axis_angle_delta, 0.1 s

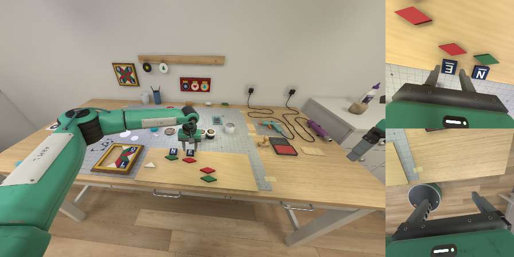R 408 -526 262, 0 0 -100, 0 -100 0, 110. L 623 32 51, 0 0 -100, 4 100 0, 49. Base. Camera 142 0 561, 79 3 -61, 3 -100 0

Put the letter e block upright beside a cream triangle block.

right position: 0.0 0.1 0.0
left position: 0.1 -0.1 -0.2; rotation: 0.09 0.11 0.99 0.5
base: 0.0 0.0 0.0
